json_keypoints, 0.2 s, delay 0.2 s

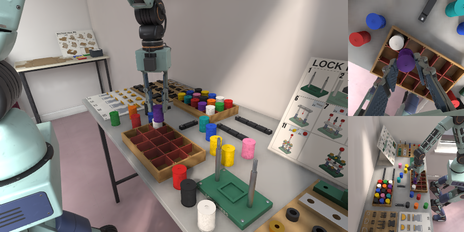R 411 172 908, -1 1 -100, 78 -62 -1, 35. Base. Camera 168 -449 1184, 39 81 -43, 89 -46 -5
{"arm": {"points": [412.1, 171.3, 1028.1, 389.2, 189.2, 908.4, 432.5, 154.6, 907.7]}, "base": [0.0, 0.0, 0.000]}

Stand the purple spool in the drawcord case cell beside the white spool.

{"arm": {"points": [423.9, 157.1, 1020.2, 403.3, 173.2, 900.3, 443.3, 141.2, 900.1]}, "base": [-0.1, 0.1, 0.000]}
